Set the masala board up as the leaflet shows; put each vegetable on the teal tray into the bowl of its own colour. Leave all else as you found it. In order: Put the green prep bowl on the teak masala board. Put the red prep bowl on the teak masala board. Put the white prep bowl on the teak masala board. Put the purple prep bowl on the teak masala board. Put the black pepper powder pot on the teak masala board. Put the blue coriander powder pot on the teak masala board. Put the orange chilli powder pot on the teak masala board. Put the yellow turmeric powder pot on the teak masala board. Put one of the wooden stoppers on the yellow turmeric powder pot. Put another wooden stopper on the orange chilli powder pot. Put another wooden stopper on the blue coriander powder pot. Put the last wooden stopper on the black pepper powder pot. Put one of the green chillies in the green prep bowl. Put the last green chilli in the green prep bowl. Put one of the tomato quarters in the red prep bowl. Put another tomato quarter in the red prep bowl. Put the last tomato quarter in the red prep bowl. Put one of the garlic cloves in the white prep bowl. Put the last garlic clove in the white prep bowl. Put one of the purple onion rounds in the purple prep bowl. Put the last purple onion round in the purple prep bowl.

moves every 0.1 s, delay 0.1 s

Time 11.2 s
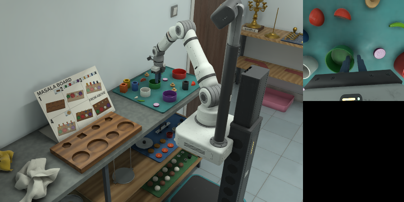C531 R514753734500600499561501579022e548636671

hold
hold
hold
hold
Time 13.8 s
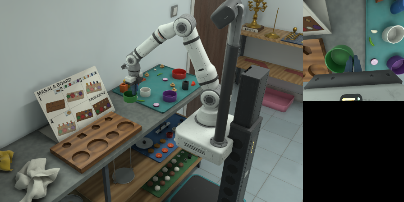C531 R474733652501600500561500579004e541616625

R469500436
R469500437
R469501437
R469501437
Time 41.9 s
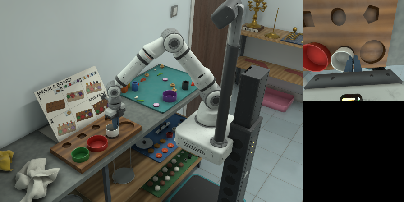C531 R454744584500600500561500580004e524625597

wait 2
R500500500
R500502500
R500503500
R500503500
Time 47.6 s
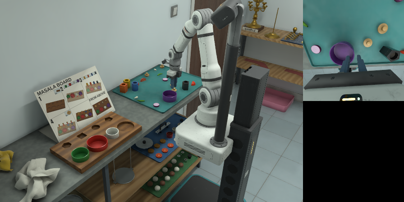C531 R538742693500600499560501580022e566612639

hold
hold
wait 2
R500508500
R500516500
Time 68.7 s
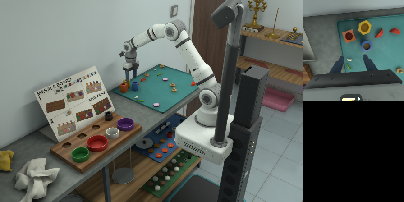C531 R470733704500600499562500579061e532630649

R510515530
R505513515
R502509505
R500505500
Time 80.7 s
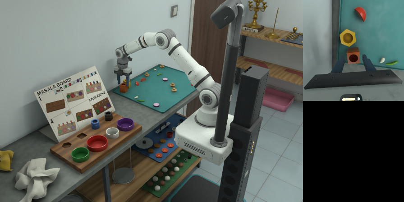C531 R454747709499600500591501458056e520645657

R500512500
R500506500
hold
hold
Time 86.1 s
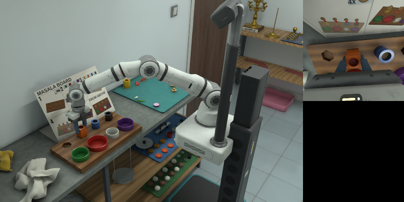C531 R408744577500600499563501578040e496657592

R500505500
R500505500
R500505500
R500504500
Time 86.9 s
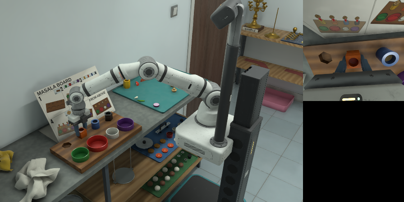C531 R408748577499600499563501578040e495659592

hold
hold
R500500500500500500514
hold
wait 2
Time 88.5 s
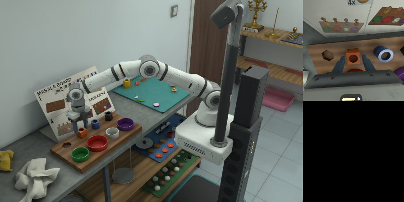C531 R408742577500600499563501578054e497656593

R527481534502502502500
R537486546502502502500
R542491552502502502500
R541496555503502503500
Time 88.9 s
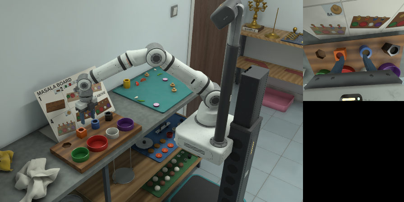C531 R419734590497600501564501577058e507641599

R538498557503503503500
R535498560504503503500
R530498563504504503500
R526499564504504503500
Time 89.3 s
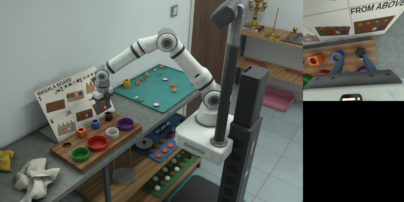C531 R435733614492600506567501574058e520627609

R522499566504504503500
R520498567504504503500
R517498568505504503500
R514498569505503504500
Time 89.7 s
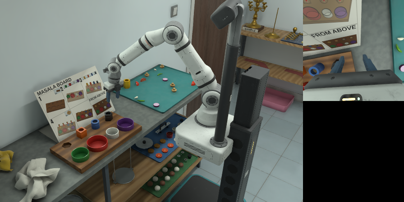C531 R445732642488599511571501570058e528622619

R512499570505503504500
R510498570505504503500
R509498570504504503500
R508499570504503503500
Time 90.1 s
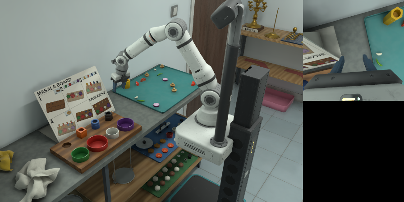C531 R451732671483597518575501567058e531622630

R509499570504503503500
R509501569504503503500
R508503568504503502500
R508507565503503502500
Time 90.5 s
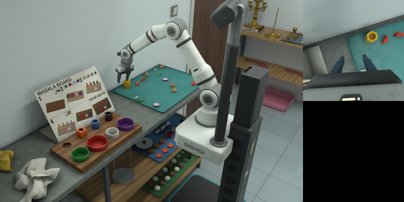C531 R455732701480595524577501563058e532626642

R506512553503502502500
R505516538
R502514520
R500511507
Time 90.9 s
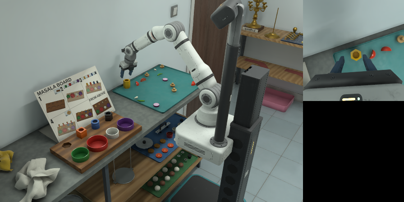C531 R458736723478594527579500561058e531634654

hold
R500502499
hold
hold
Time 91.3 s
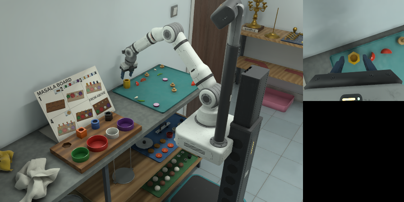C531 R458739725478594528579500561058e530635656

hold
R500509500
R501519500
R501524500
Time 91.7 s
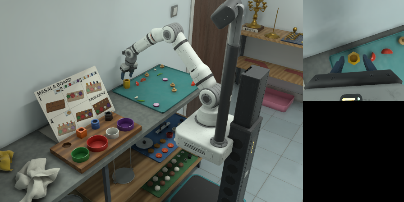C531 R458742725478594528579500561058e529636656

R500522500
R500517500
R500512500
R500506500
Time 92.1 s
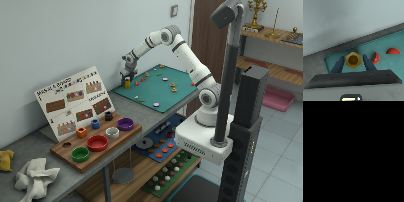C531 R458751725478594528579500561058e527640658

hold
hold
R500499499500500500474
hold
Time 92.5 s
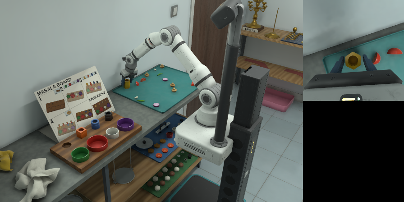C531 R458752725478594528579500561058e526641659

hold
hold
hold
hold
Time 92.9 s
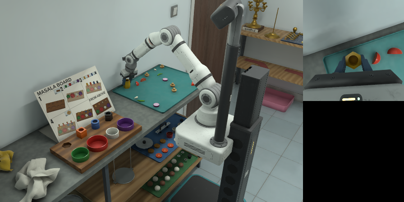C531 R458751725478594528579500561042e526640659

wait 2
R501494500
R501487500
R500479498
R499472492
R498465477
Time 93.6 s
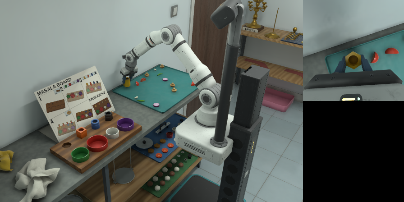C531 R458747725478594528579500561042e528638657

R498462461500499500500
R497469447500498500500
R496479439500498500500
R495488434500498499500
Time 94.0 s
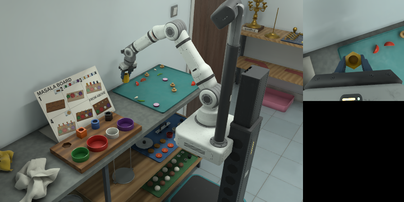C531 R457733710478593528578500562042e533628646

R494493433499497499500
R492496433499497500500
R488497434499497500500
R484497434500497500500
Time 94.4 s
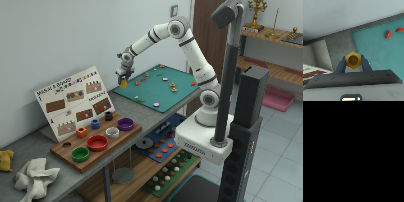C531 R454729682477594527576500565042e536620631

R481497435500497500500
R478497436499497500500
R475497437499497500500
R472497438499497500500
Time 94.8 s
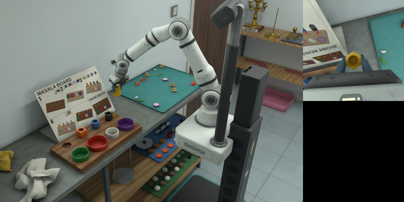C531 R447727654476594526573500568042e534619620

R470496438500497500500
R469496440500497500500
R468497441499497500500
R466497442499497501500
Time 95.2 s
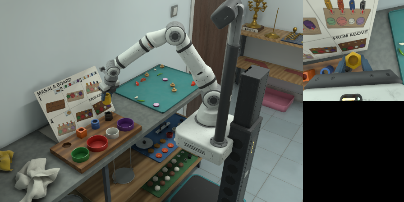C531 R434726628476594525570499571042e528622610

R465496442500497501500
R465496442500497500500
R466496442499497500500
R465497442499497501500
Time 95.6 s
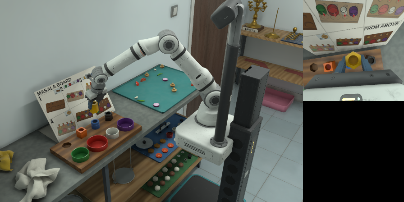C531 R419725603475594524567499574042e518629600

R465498442500497501500
R465503442500497500500
R466508443
R468518447499498501500
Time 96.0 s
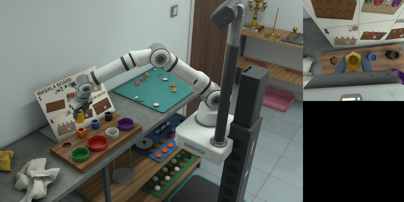C531 R405724579474594523564499577042e507643588

R472527453500498501500
R480532468
R488532483500499501500
R495522494
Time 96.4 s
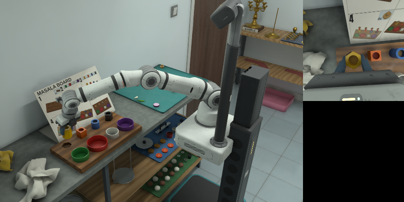C531 R393735559474594523563499578042e496666577

R499512498
R500505500
hold
R500500501
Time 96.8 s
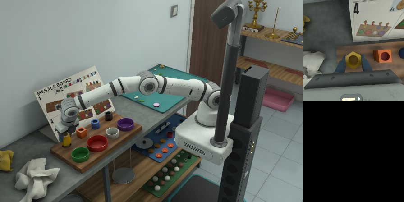C531 R392742557472594522562500578042e494671576

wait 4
R500500500
R500502500500499500500
R501504499
R501504499500499500500
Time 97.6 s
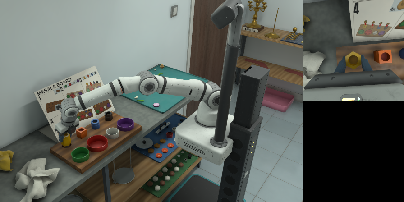C531 R392742558472594522562500579042e494671576

R500503499500499500500
R500504500
R500505500
R500505500
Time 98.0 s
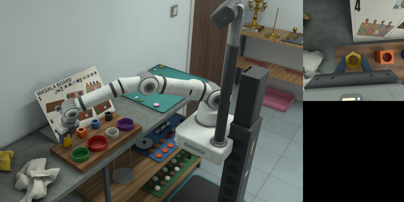C531 R392744557472594521561500579042e494671576

R500504500
R500504500
R500504500
R500504500
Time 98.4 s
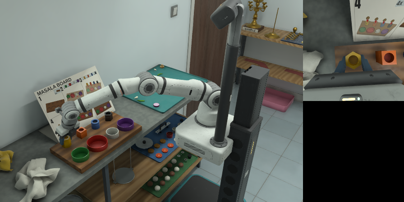C531 R392746557472594521561500579042e494672576

R500504500
R501505500
R501504500
hold
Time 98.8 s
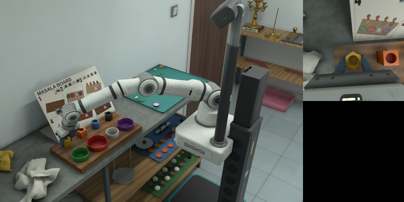C531 R392748557472594521561500579042e494672576

R500501500
hold
hold
R500501500500500500514
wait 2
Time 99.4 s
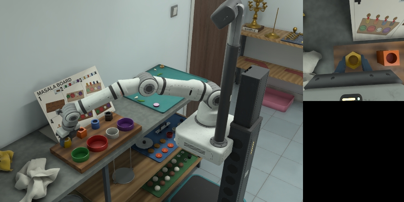C531 R392749557472594521561500579042e494672576

hold
hold
hold
R500494500
R500488500
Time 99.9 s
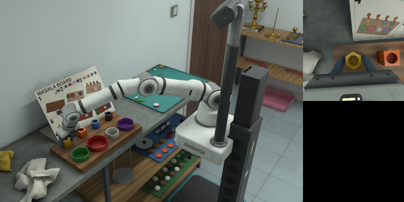C531 R392749557472594521561500579056e494673576

R500483500
R502480502500500500476
R508478509
R517479518
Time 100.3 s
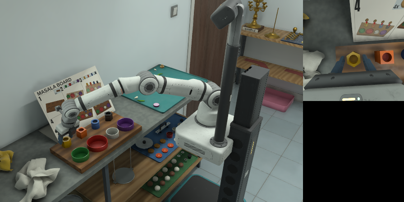C531 R392743558472594521561500579056e495670576

R530483531
R540488541499500499500
R546492547
R547496548
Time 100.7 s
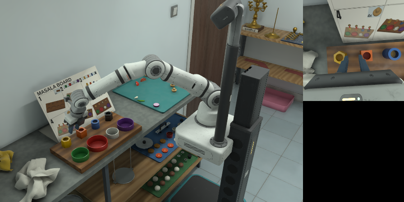C531 R403736570472594521561500579032e504649583

R548500548500500498500
R548501549
R547501549499500498500
R547501549
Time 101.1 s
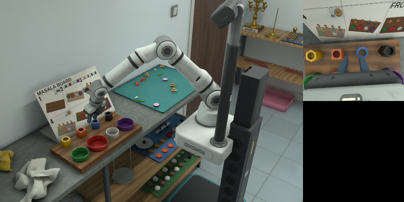C531 R424735590473594520561500580032e517631594

R547501549500500498500
R547502548500500498500
R547502548
R547501549499500498500
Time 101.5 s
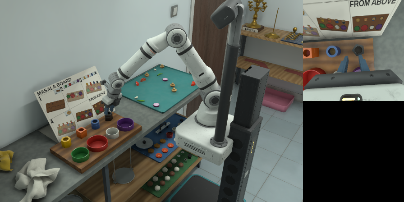C531 R444735611475595519560500580032e530620604

R547500549
R547501549
R547501548500501498500
R547501548
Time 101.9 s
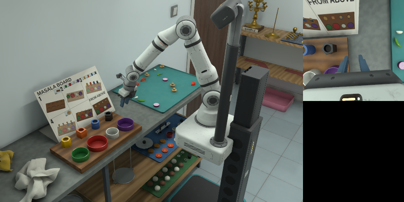C531 R464736632476595517560501580032e543613613

R547501549499500498500
R547501549
R547501549
R547501549500500498500
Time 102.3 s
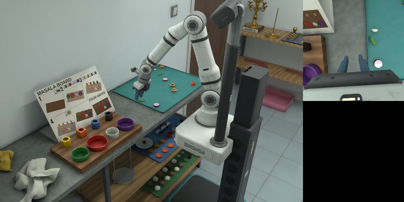C531 R484736652478596516560501580032e555610619

R547501549
R546501549500500498500
R547501549
R547501550499500499500
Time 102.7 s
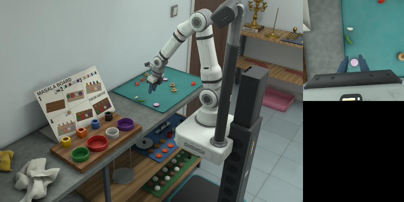C531 R504737672479597515560500580032e563609625

R547502550
R547504550500500498500
R546506549
R543510547
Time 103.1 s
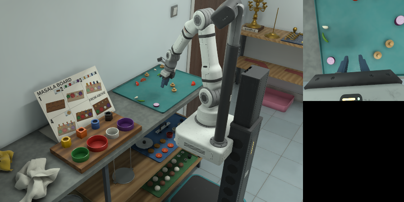C531 R524738693480597514560501580032e567610633

R534514538
R524517527
R513515515
R504511506
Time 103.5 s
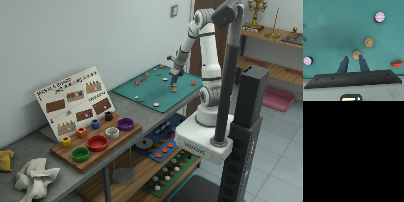C531 R539743708480597514560501580032e570613645

R500506501
hold
hold
hold
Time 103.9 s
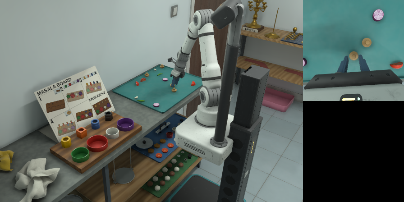C531 R540746710481597514560500580032e569615648

hold
R501506500499501500500
R501512499
R501515500
R501515500
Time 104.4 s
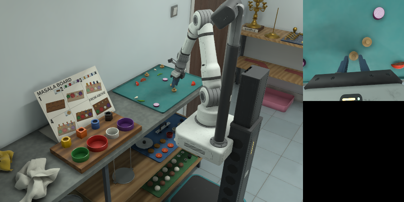C531 R541749710481597514561501579032e569616650

R501511500
R500508500
hold
hold
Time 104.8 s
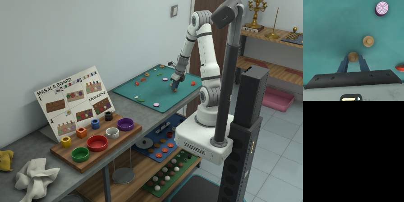C531 R541754710481597514561501579032e568618654

R500500500
R500500500500500499477
hold
hold
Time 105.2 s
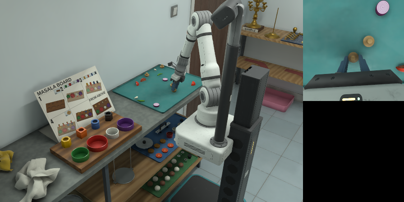C531 R541754710482597514561500579032e567618654

hold
hold
hold
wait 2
R500494500
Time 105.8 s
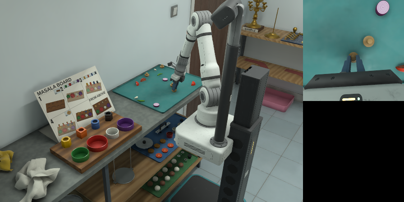C531 R541754710482597514561500579015e567618654

R499488498
R494482493
R487480486500499500500
R474481474500498500500
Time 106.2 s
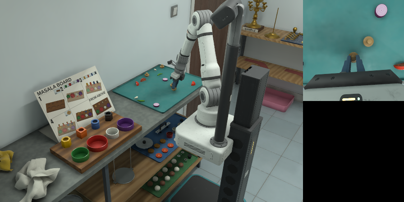C531 R540750709482597514561500579015e568616650

R464483462500497500500
R456486454500496500500
R454489451500496501500
R452491451499496501500
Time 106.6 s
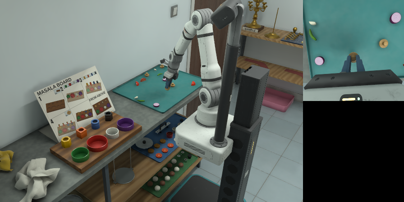C531 R526742694482597514558499582015e565611637

R452493451499495501500
R452494451499495500500
R452494450499495500500
R451493450499494501500
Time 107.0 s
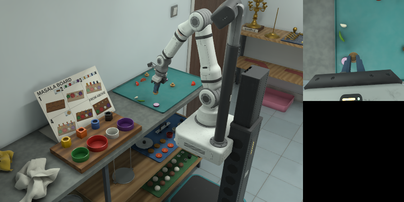C531 R506739674481597513552499585015e561610627

R451494450499494501500
R452494450499494501500
R452494450499494501500
R452494450499494500500
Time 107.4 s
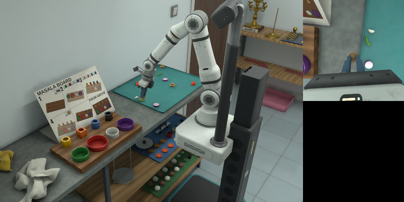C531 R485736653480597511545499589015e554610621

R451494450499494500500
R451494450499494501500
R452494450499494501500
R452494450499493500500
